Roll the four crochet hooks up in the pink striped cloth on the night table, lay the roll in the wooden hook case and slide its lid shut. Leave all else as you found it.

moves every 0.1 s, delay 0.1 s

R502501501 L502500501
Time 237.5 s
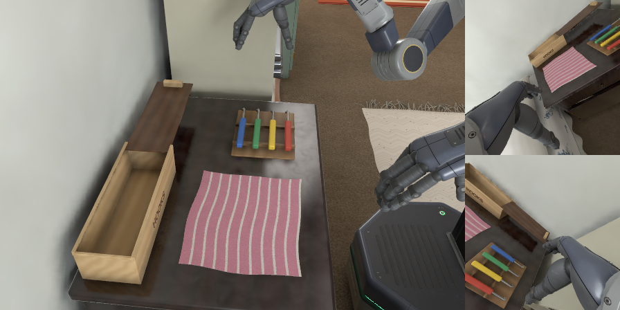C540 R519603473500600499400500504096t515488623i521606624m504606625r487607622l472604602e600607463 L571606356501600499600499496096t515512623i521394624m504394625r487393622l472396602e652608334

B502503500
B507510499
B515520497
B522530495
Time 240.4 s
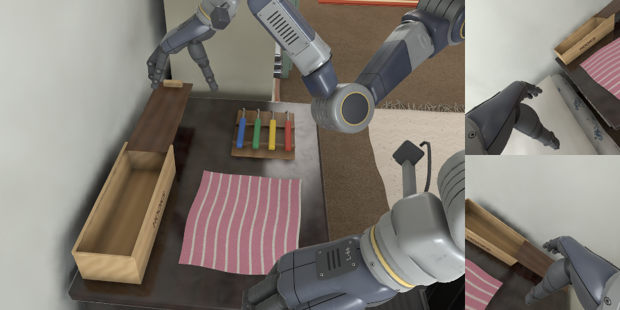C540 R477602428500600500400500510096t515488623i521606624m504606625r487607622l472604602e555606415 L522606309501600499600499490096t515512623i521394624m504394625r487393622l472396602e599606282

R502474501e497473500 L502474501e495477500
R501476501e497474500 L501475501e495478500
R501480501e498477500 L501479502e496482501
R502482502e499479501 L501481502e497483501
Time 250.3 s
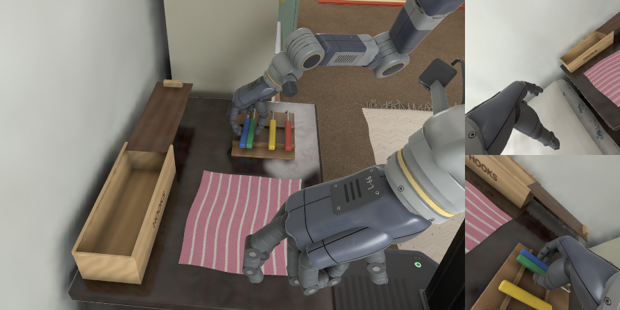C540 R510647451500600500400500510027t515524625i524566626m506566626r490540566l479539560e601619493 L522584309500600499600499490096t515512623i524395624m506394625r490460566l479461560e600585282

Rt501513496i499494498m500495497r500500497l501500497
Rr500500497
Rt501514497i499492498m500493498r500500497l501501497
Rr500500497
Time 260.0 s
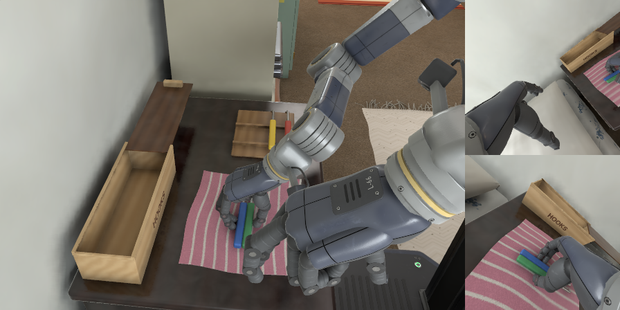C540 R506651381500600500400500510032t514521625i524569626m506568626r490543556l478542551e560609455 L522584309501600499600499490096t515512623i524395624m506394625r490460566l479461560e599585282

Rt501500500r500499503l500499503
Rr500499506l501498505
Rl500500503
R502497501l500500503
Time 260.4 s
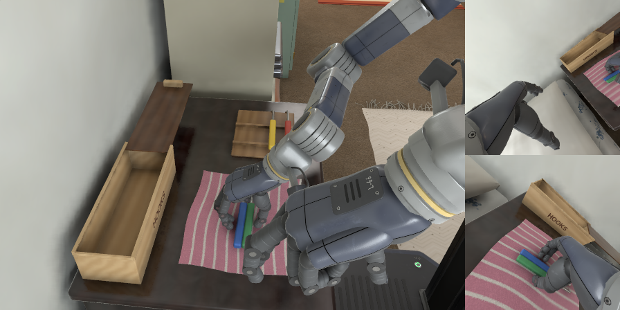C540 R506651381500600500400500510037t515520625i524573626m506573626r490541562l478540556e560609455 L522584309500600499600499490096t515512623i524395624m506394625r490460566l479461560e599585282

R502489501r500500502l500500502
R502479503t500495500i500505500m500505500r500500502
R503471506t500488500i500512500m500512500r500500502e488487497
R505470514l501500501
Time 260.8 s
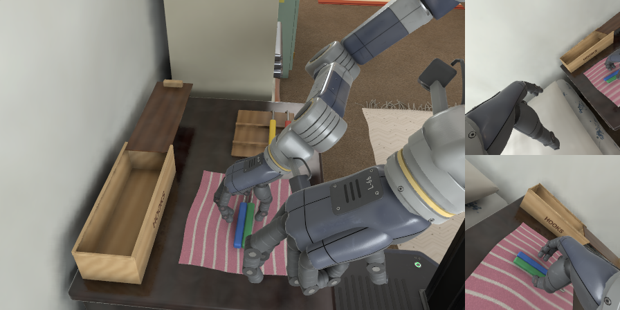C540 R507643382500600500400500510048t515516625i524578626m506579626r490541565l478540558e558607456 L522584309501600499600499490096t515512623i524395624m506394625r490460566l479461560e599585282

R510482530r500499501
R516495544
R518501550l500499501e520513533
R518501550e522512532
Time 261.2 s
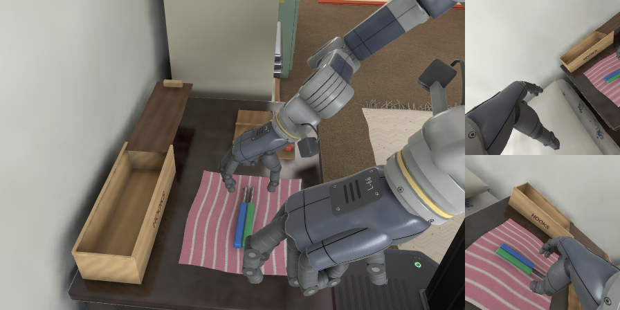C540 R512638398500600500400500510061t515509625i524585626m506585626r490540566l479539559e564611469 L522584309501600499600499490096t515512623i524395624m506394625r490460566l479461560e599585282

R518501549e526511529
R518502549e530511527
R518502550e533509526
R518502550e536507524
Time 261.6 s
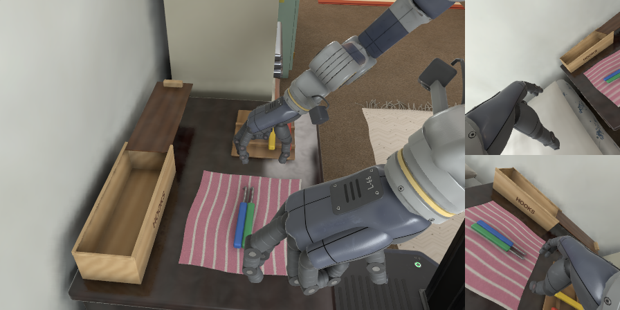C540 R519638419500600499400500509061t515508625i524585626m506585626r490540566l478539560e581617483 L522584309501600499600499490096t515512623i524395624m506394625r490460566l479461560e599585282

R518502551e537504522
R518503551e537501522
R517503550e534497521
R515502545e528493519
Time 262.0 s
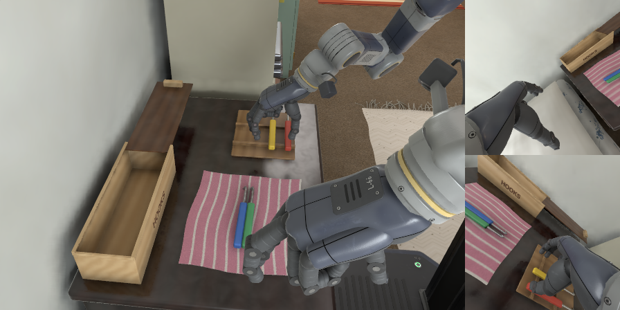C540 R525638437500600499400500509061t515508625i524585626m506585626r490540566l478539560e597619492 L522584309500600499600499490096t515512623i524395624m506394625r490460566l479461560e599585282

R512502534e518493514
R509502522e507495507
R505502511e497499501
Re491501497
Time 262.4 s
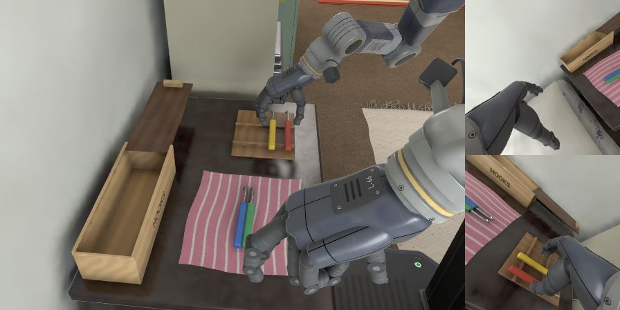C540 R529638449500600500400500509061t515508625i524585626m506585626r490540566l478539560e610616500 L522584309500600499600499490096t515512623i524395624m506394625r490460566l479461560e599585282

hold
R502501502
R502503502
R501508500
R501513498
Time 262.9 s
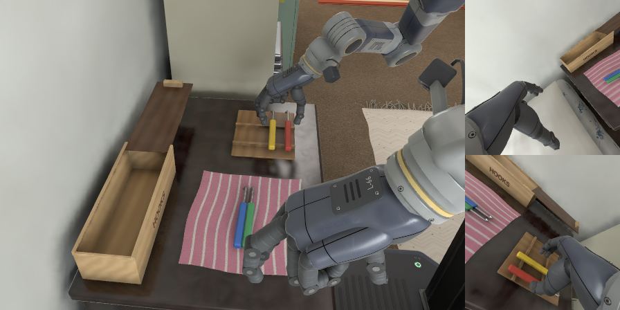C540 R529638449500600500400500509061t515508625i524585626m506585626r490540566l478539560e610615500 L522584309501600499600499490096t515512623i524395624m506394625r490460566l479461560e599585282

R501517499
R501518501
R502516502
R503513502
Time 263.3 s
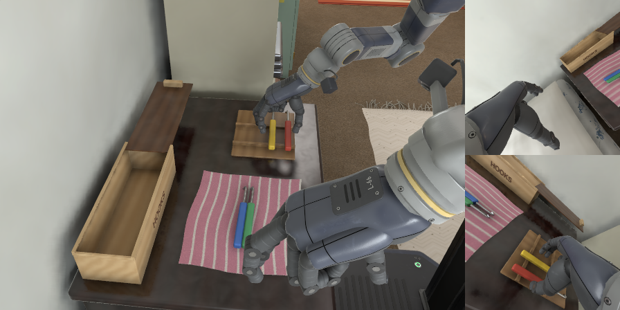C540 R529645448500600500400500510061t515508625i524585626m506585626r490540566l478539560e612615500 L522584309501600499600499490096t515512623i524395624m506394625r490460566l479461560e599585282

R502507502
hold
hold
Rt500505500i500494500m500494500
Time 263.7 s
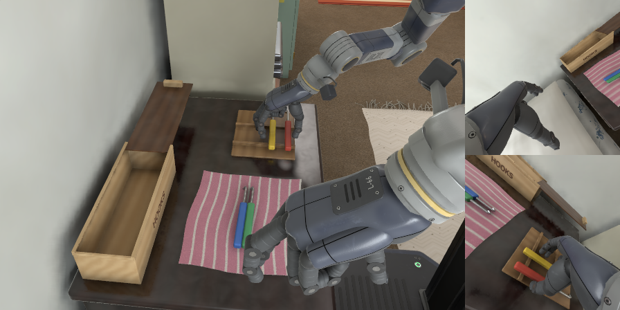C540 R529648448500600500400500510061t515508625i524585626m506585626r490540566l478539560e613615500 L522584309500600499600499490096t515512623i524395624m506394625r490460566l479461560e599585282

Rt500512500i500488500m500488500
Ri500488500m500488500
Rt500511500i500487500m500487500
Rt500510500i500488500m500488500
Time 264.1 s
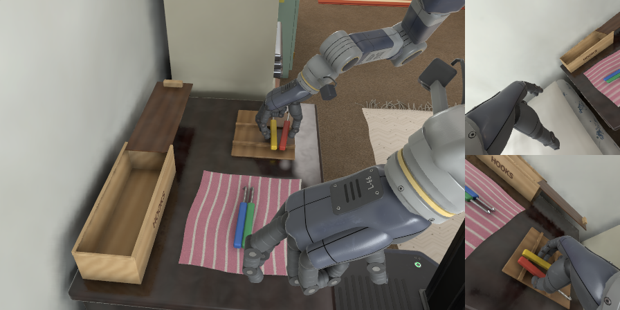C540 R529648448500600500400500510039t515519625i524573626m506573626r490540566l478539560e613615500 L522584309500600499600499490096t515512623i524395624m506394625r490460566l479461560e599585282

Rt500510500i500494500m500494500
Rt500500499m500499499
Rt500504498i499497498m500498498r500500499l501500499
Rt501508497i499494498m500495498r500500497l501500497
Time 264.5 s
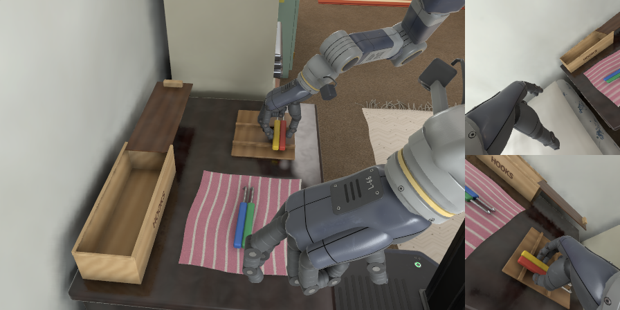C540 R529647448500600500400500510028t515523625i524566626m506566626r490540566l478539560e613615500 L522584309500600499600499490096t515512623i524395624m506394625r490460566l479461560e599585282

Rt501513497i499494498m500495498
Rr500500497l501500497
Ri499493499m500495499r500500497l501500497
Rr500500497
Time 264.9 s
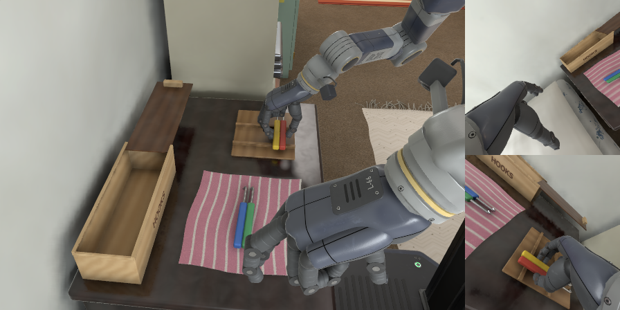C540 R529648448500600500400500510025t515524624i524565625m506565625r490540562l479539556e613615500 L522584309500600499600499490096t515512623i524395624m506394625r490460566l479461560e599585282

Rm500494498r500500497l500500498
Ri499493498r500500497l500500498
Rr500501497l500501498
Rm500495498
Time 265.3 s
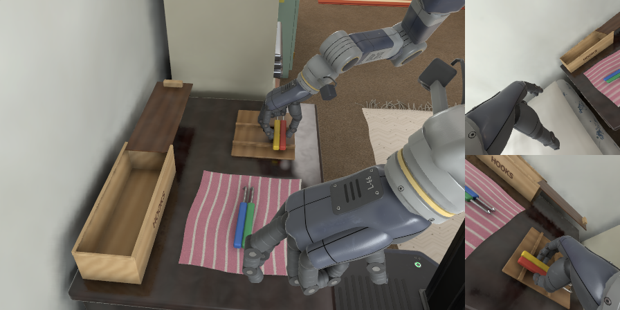C540 R529648448500600500400500510025t515524624i524565626m506565625r491540559l479539553e613615500 L522584309500600499600499490096t515512623i524395624m506394625r490460566l479461560e599585282

Rt502512497i499494498l500501499
Rr499501499l500501499
Rr499501499
Rr500501499l500501499
Rr500502499l500501499
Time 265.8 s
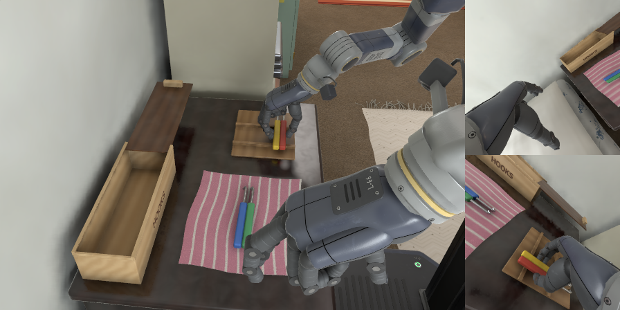C540 R529648448500600500400500510025t515524624i524565625m506565625r490542556l478542551e613615500 L522584309500600499600499490096t515512623i524395624m506394625r490460566l479461560e599585282

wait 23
Rt501512498
hold
hold
hold
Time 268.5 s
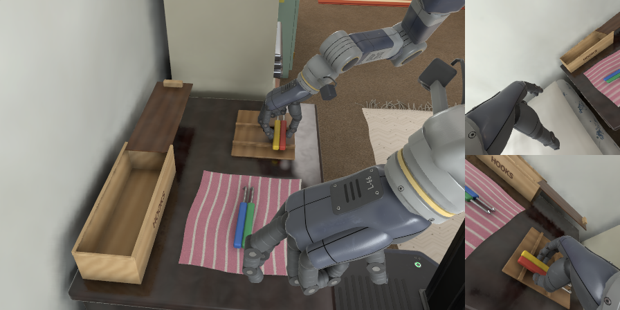C540 R529648448500600500400500510025t515524624i524565625m506565625r490543556l478542551e613615500 L522584309500600499600499490096t515512623i524395624m506394625r490460566l479461560e599585282

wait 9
R502500501 L501501502t500499500i500501500m500501500
R501493501 L500507505500501500500t500491501i500512501m500509500
R500485498 L499515509500503500500t500489501i500515501m500512500
R497483487t501512497 L497525514500505500500t500486501i500513500m500512500
R493487475500501500500 L495534518500506500500t500488500i500511500m500512500
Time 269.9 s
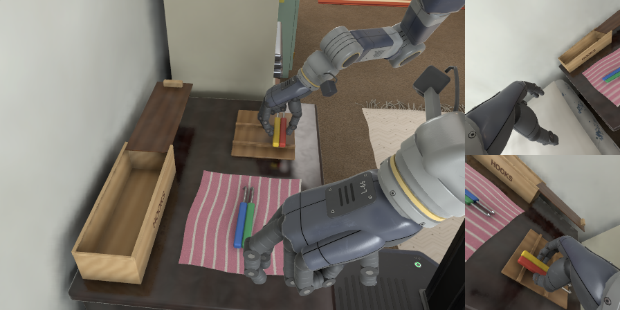C540 R528643447500600500400500510025t515524624i524565625m506565625r490543556l478542551e609617498 L521589311501600499599499487081t515502624i524408625m506404625r490460566l479461560e600590284

R489494464e454512468 L494539520501507501500t500488500i500512500m500512500
R487500456e449506469 L494540521501507501500t500487500i500512500m500512500
R486501453e446500471 L494538521500507501500t500488500i500512500m500512500
R487501452e444494472 L495535519500507500500t500490500i500505500m500512500
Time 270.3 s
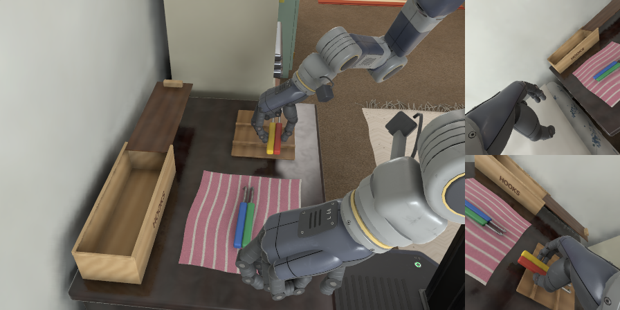C540 R523640432501600500401501511025t515524624i524565625m506565625r490543556l478542551e596621488 L518604318500600500598500479055t515489624i524421625m506417625r490460566l479461560e601599290

R486500452e444488472 L497527514500505500500t500498500i500504500m500505500
R485500451e447484469 L498517509500503501500t500498500m500504500
R486500450e452482465 L500508505t500501500i500501500m501500500
R486500451e457481462 Lt500495499i500503499m500504499
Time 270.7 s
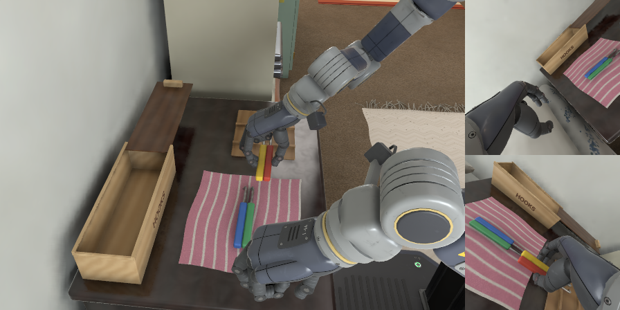C540 R516640408501600501401501511025t515524624i524565625m506565625r490543556l478542551e571616473 L515616325500600500596500471038t515481624i524428625m506428625r490460566l479461560e603607296

R486500452e462480459 Lt500497500i500501500m500501500
R487500454e468479458 Lt500495500i500502500m500502500
R490503462 Lt500499500i500499500m500499500
R493506473 Li500499500
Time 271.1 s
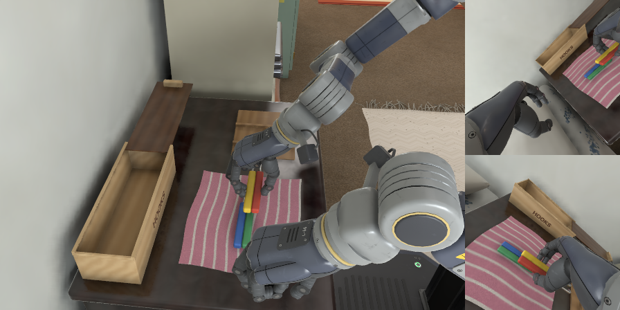C540 R509640388501600501401501511025t515524624i524565625m506565625r490543556l478542551e560609458 L515616324500600500596500471032t515477624i524430625m506430625r490460566l479461560e603607296

R496510485 Lt500501500m500499500
R498512493
R500515498
R501515501
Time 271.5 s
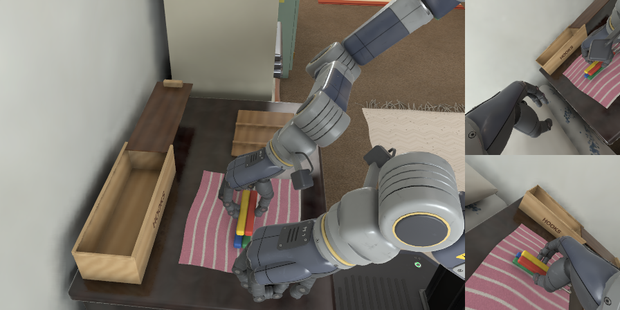C540 R507644381501600500401501511025t515524624i524565625m506565625r490543556l478542551e559608454 L516616325500600500596500471033t515477624i524429625m506429625r490460566l479461560e603607296

R502509502
hold
hold
hold
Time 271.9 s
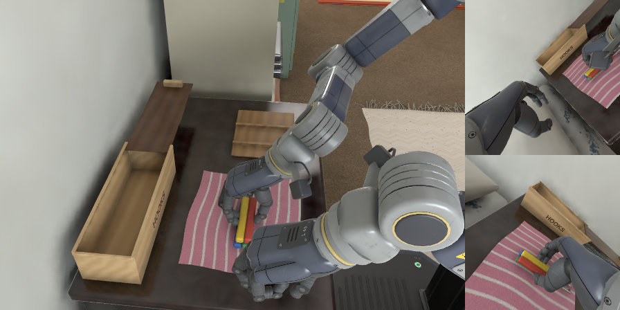C540 R507648381500600500401500510025t515524624i524565625m506565625r490543556l478542551e560609454 L516616325500600500596500471034t515477624i524429625m506429625r490460566l479461560e603607296

hold
L502501502
hold
L502500502
hold
Ri500494498
R501501501
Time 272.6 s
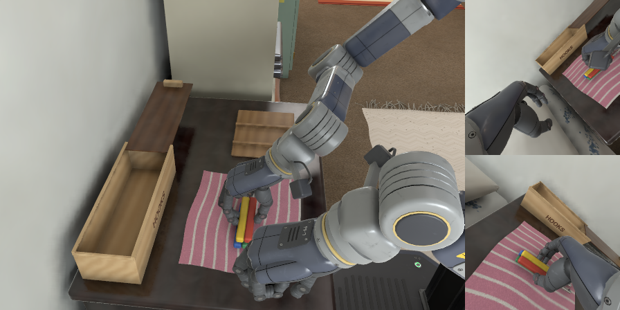C540 R507648381500600500401500510025t515524624i524565625m506565625r490543556l478542551e560609454 L516616325500600500596500471034t515477624i524429625m506429625r490460566l479461560e603607297

hold
Rm499495499
hold
hold
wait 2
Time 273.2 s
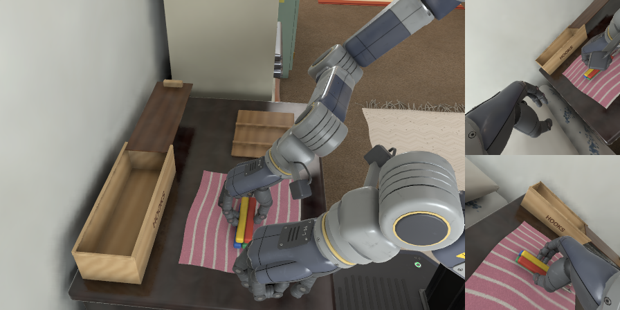C540 R507648381500600500401500510025t515524624i525565625m506565625r490543556l478542551e560609454 L516616325500600500596500471034t515477624i524429625m506429625r490460566l479461560e603607296

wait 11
Rm500496498 L501501502
Rt500505499i499497499m500498499 L498503506
Rt500499500i500501500m500500501 L494506511
Rt500498500i500502500m500502500 L489510517
R502499501t500498500i500503500m500503500 L484514522e480500501
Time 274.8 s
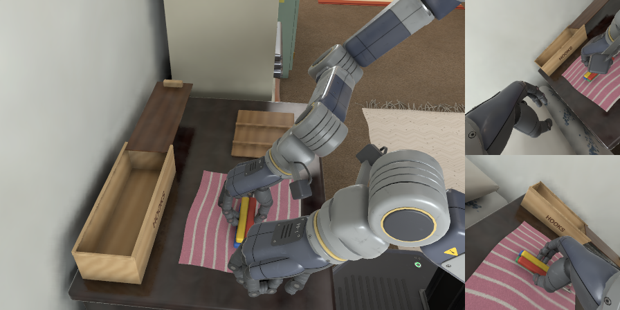C540 R507648381500600500401500511028t515522624i525566625m506566626r490543556l478542551e560609454 L513619329500600500596500471034t515477624i524429625m506429625r490460566l479461560e600608297

R502491501t500497500i500504500m500504500 L480516526500500500500
R501483503t500499500i500503500m500503500r500500501l500500501 L479517528
R498479509t500501500i500502500m500503500r500500503l500499504e489489499 L479518530
R494480517500498500500i499501500r500499503l500499503e490490506 L479518530
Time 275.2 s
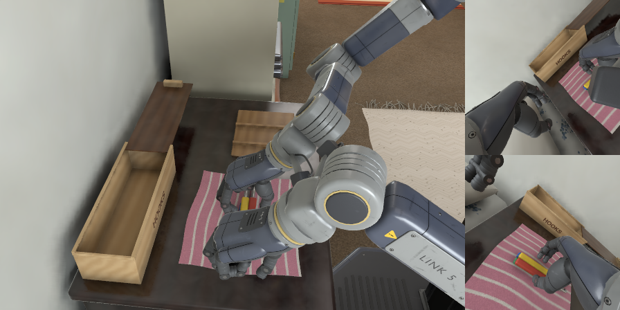C540 R507642382500600500401500510034t515521624i525570625m506570626r490543557l478541552e558608455 L503626340500600500596500471034t515477624i524429625m506429625r490460566l479461560e590609299

R488489530500497500500i499501500r500498506l501498505e497495516 L478518530
R483499540500496500500r500499504l500499503e503500524 L478518529
R481505545500495500500r500500504l500500503e506502527 L479518529
R481506545500495500500r500500502l500500502e507502525 L479517529
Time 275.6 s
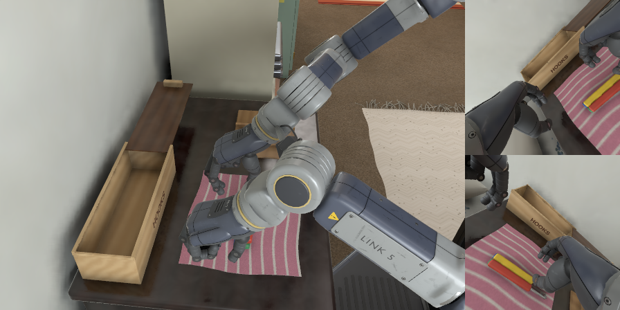C540 R499639397500600500400500505034t515522624i524571625m506571626r490541563l478540557e561609467 L493634353500600500596500471034t515477624i524429625m506429625r490460566l479461560e579610304

R482505542500496500500r500500502e506500521 L481515526
R484504538500496500500r500500502l501500501e504498517 L484513522
R488504530500497500500l501500501e502497511 L489510516
R493503520r500499501e499497505 L493507511
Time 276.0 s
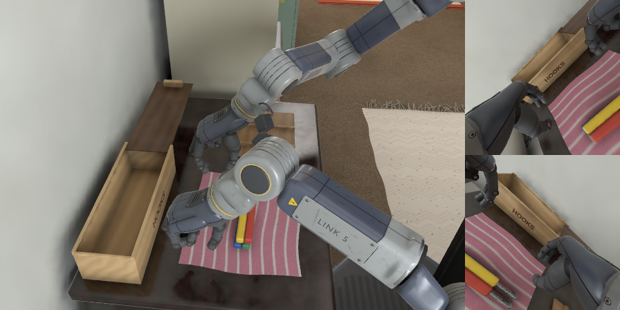C540 R492641413501600500400501499034t515522624i524571625m506571626r490541565l479540559e565610477 L485640362500600500596500471034t515477624i524429625m506429625r490460566l479461560e571609309

R497502510500499501500r500499501l500499501 L497504506
hold
R502500501500500500500
R502500501
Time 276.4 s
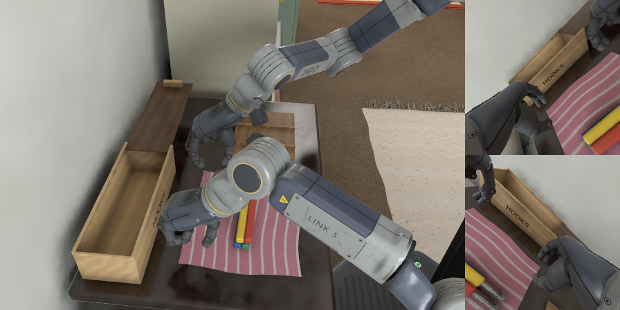C540 R490642415500600500400500498034t515522624i524571625m506571626r490540566l478539560e566610478 L484641363500600500596500471034t515477624i524429625m506429625r490460566l479461560e570609309

R501502501 L502501502
R501509501500500499500 L502508502500500499500
R502517501500500498500 L501517502499500498500
R502520501 L501519502499500498500
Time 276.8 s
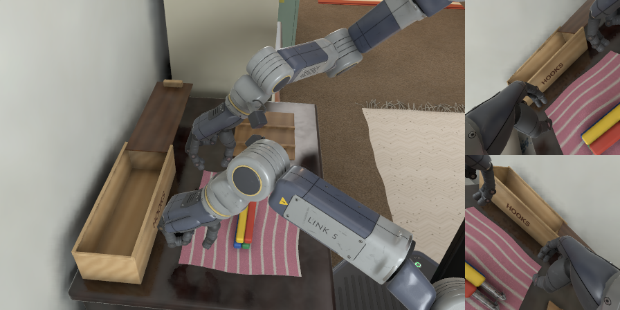C540 R490645415502600500400502498034t515522624i524571625m506571626r490540566l478539560e567611478 L484645363501600500596499471034t515477624i524429625m506429625r490460566l479461560e570610310

R501518501500500499500 L501517502
R502515501 L502515502
R502511501 L502512501
R502507502 L502507501
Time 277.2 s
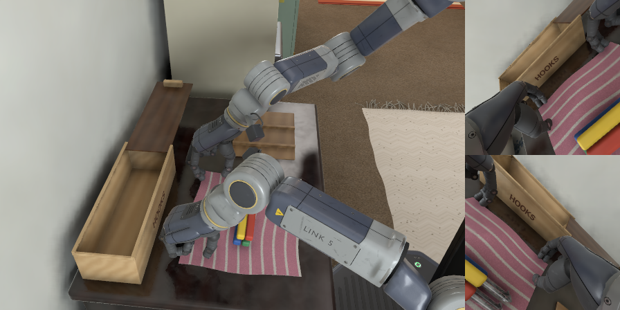C540 R491651415503600500400503498034t515522624i524571625m506571626r490540566l478539560e568612477 L484650364502600499596498471034t515477624i524429625m506429625r490460566l479461560e571612312

hold
Rm501501500 L502501501
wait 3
Ri500501501m500502501 L501502501
L501503501
Ri500502501
Rt500504500i500496500m500497500 L502504501t500496500i500503500m500503500
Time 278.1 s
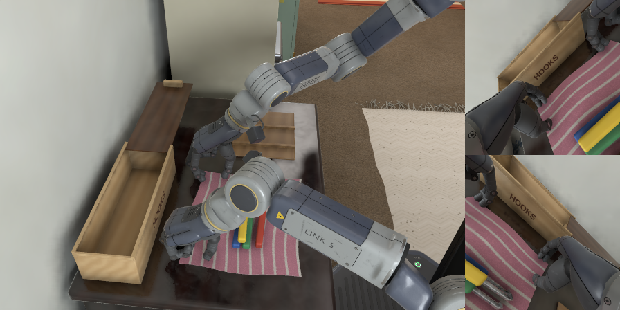C540 R490651415502600500400502498033t515522624i524571626m507571625r490540566l478539560e569613477 L484651364502600500596498471033t515477624i524429625m506429625r490460566l479461560e572612312

R501504501i500494500m500495500 Lt500495500i500504500m500504500
Rt500504500i500494500m500495500 Lm500504500
Rt500504500i500494500m500495500 Lt500496500i500504500m500504500
Ri500494500m500495500 Lt500496500m500504500
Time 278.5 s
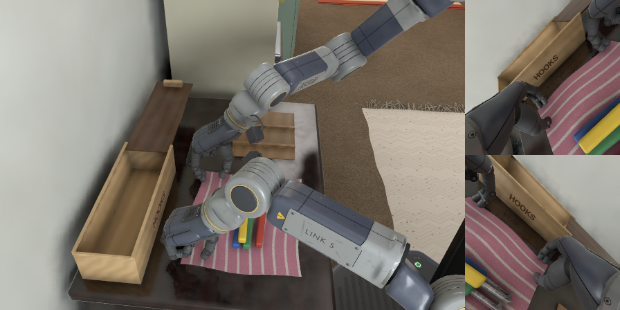C540 R490651415502600500400502498024t515526624i524566626m507566625r490540566l478539560e569612477 L484651364501600500596499471025t515473624i524432625m506433625r490460566l479461560e572612312

Rt500504500i500494500m500495500 Li500503500m500504500
Rt500504500i500494500m500495500 L502504501t500496500i500503500m500504500
R503504501i500494500m500495500 Lt500496500i500503500m500504500
R503505501t499504500i500493500m500495500 L502504501t500496500i500503501m500504501
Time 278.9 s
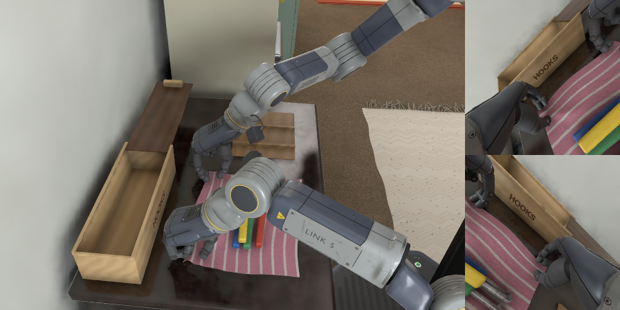C540 R490651415502600500400502498013t516531624i524559626m507560625r490540566l478539560e569612477 L484651364502600500596498471018t515470624i524436625m506438625r490460566l479461560e572612312

Rt499504500i500493500m500495500 Lt500495500i500503501m500504501
Rt500504500i499493499m500494500 Lt500495500i500504500m500505500
Rt500504500i499493498m500494500 Lt500495500i500505500m500505500
Rt500505500m500494500 Lt500495500i500505500m500505500
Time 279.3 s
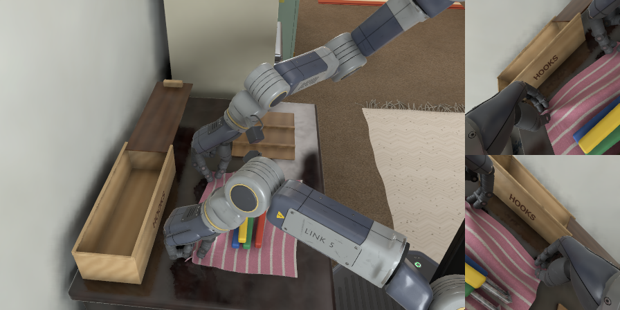C540 R490651415502600500400502498002t515535624i524551626m507553625r490540566l478539560e569612477 L484651364502600500596498471008t515465625i524440625m506443625r490460566l479461560e572612312

Rt500505500m500495500 Lt500494500i500505500m500505500
Rt500506500m500496500 L501504500t500494500i500506500m500505500
Rt500507500 L501504500t500492499i500506500m500506500
Rt500508499 Lt500492499i500506500m500506500
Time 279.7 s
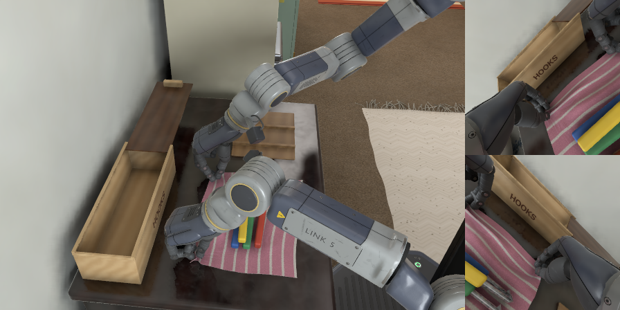C540 R490651415502600500400502498000t515538626i524548625m507547626r490540566l478539560e568612477 L484651364502600500596498471000t515462626i524447626m507449626r490460566l479461560e572612312

Rt500509499 Lt500496499i499505499m500502499
Rt500509497i499499500m499497499r500500499 Lt500488496i498505498m499505497
R501504502t501514495i498496499m499494497r500500497l501501498 Lt501482494i498506498m499508496r500500497l500500498
R501503502t501520493i497491497m499492496 Lt501478493i498508497m499510495l501500497
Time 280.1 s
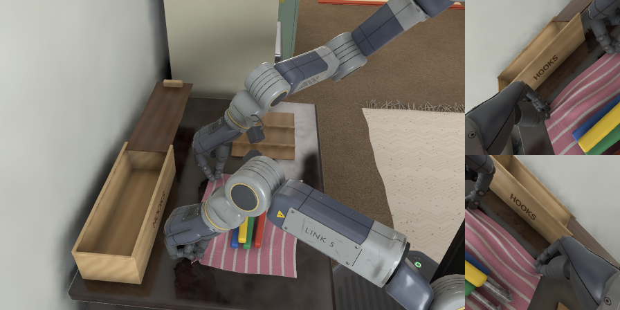C540 R491651415503600500400503498000t515541625i524550626m506547626r490540565l479539559e568612477 L484651364502600499596498471000t515462626i524450626m507449626r490460565l479461559e572612312

Rr500500497l501501497 L501504501r500500497
Rr500500497 Lt501479493r500500497l501499497
R502503500r500500497l500500498 L502504502r500500497
Rr500500497l500500498 Lr500500497l500500498
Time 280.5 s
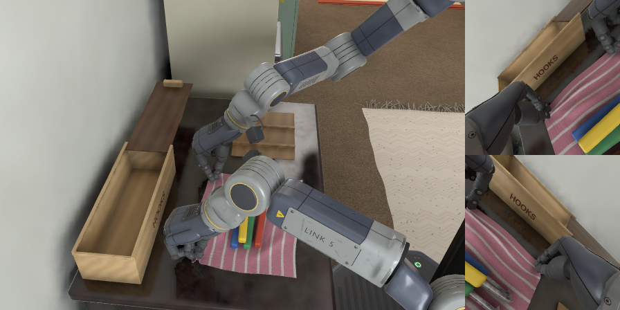C540 R490651415503600500400503498000t516542626i524549625m508546625r490540562l479540556e568612477 L484651364502600499596498471000t516461626i524451625m508449626r490460562l479461556e572612312

R502503500r500500497l500500498 Lt501479493r500500497l500500498
Rl500501498 L502505502l500500498
R502504500r500501497l500501498 L502505503r500499498l500499498
Rl500501498 L502504503
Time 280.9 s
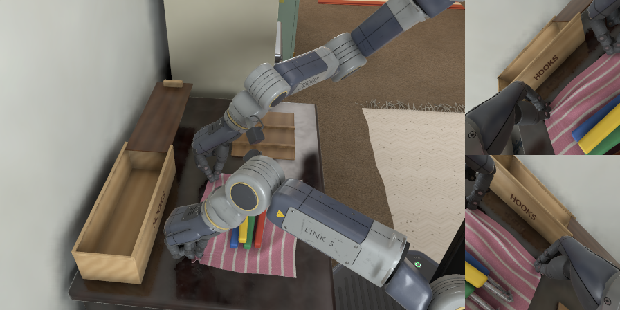C540 R490651415503600500400503498000t516542626i524549625m508546625r490540558l479541553e568612476 L484651364502600499596498471000t515461626i524452625m508449626r490460558l479460553e572612312

R501504499l500501498 Lr499499499l500499499
Rr499501499 L502505503r499499499l500499499
R502503500m498494496
R502503500r499502499 Lr500499499l500499499
Lr500498499
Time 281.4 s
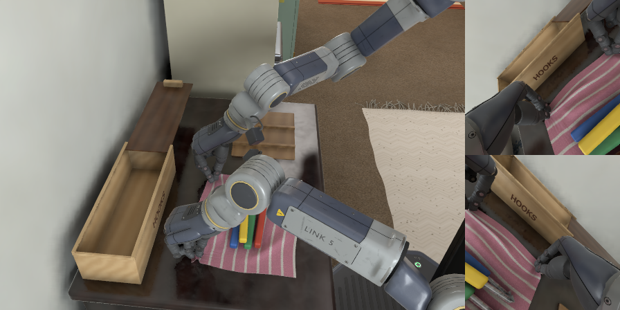C540 R490651414503600500400503498000t516543626i524549625m507546625r490542556l478542551e568612476 L484651364502600499596498471000t515461626i524452625m508449626r490458556l478458551e572612312

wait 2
R502500501t500513495i499495498m499498498r500500501 L502502503t501482494i498504498m498508496l500500501
R502497501t499492500i503513502m501515502r500499504l501499503 L502500503t500493497i499496500m499500498r500502503
R501497501t498467501i502532502m502537503r500498508l501497505 Lt500505498i501488500m500490499r500501505l501501504
R502496501t499463500i501537500m501542501r500499506l500498504 L502499502t500500498i500496500m499498499r500502506l501502505
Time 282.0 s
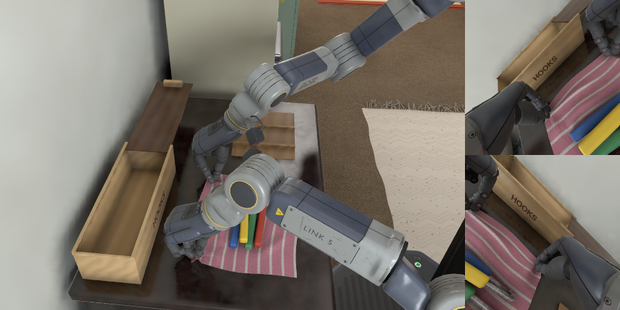C540 R490651414503600500400503498000t516540625i526556627m507554626r490542558l478541553e568612476 L484651365502600499596498471000t515460625i524449625m507447626r490458558l478458552e571612313

R502490501t499470499i498523499m498528499r500500503 L503493501t499509499i500490500m499491499
R502483500t500485498i497514498m498513498r500500502l500500502 L502486500t500515500i499486500m499486500r500500502
R504478496r500500502 L501480499t500515500i500485500m500486500r500500502l500500502
R507478491500501500500i499504499r500500502l501500502 L501477496i500491500r500500502
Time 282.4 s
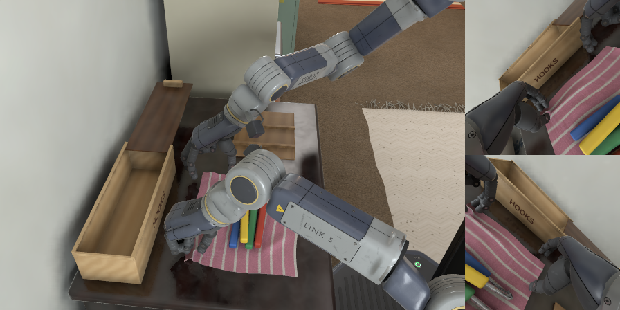C540 R490645414503600500400503498070t515504625i524589626m507591626r490541564l478539557e566610476 L484647365502600499596498471022t515471624i524434625m506434625r490459563l478460557e570611312

R512486482500503501500m500500499l501500502 L501480485t500504500r500500502l500500502
R516495474500504501500r500499501 L501485475r500500502
R518500471500504501500e486494477 L501490466e508492484
R518501470500504501500e486493476 L501493463l501501501e510492484
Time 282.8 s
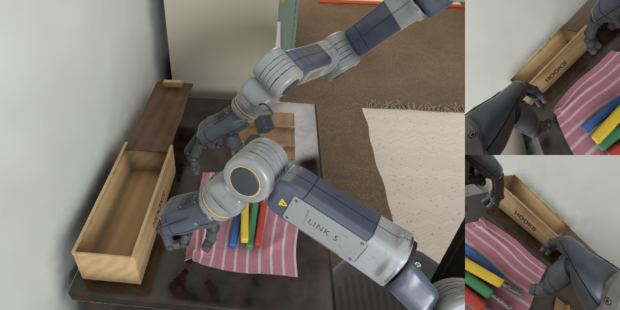C540 R495640406502600500400502502073t515503625i524591625m507591625r490541565l479539559e563610472 L484639358502600499596498471034t515478624i524429625m506429625r490459565l478460559e571609309

R518502470500504500500 L500494462500501501500e511494486
R518502470500504500500 L500495462e510494488
R518501470500504501500 L501495465500500500500e507494490
R517501471500504501500 L501495470e504494492
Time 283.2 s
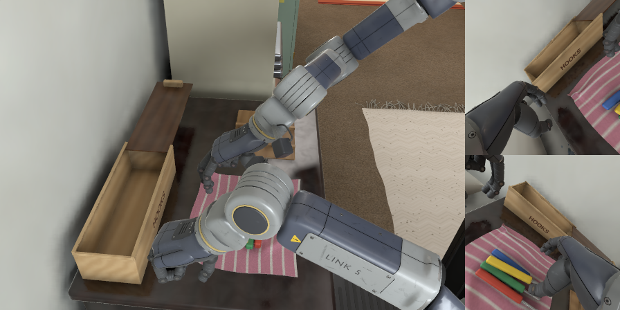C540 R503640391501600500400501509073t515502625i524591625m507591625r490540566l479539559e559608460 L483636339501600500595499470034t515478624i524429625m506429625r490459566l479461560e578606301

R514502477500503501500 L501497479500500500500e501495494
R511501484 L501498487
R506501492500501500500 L502499494
hold
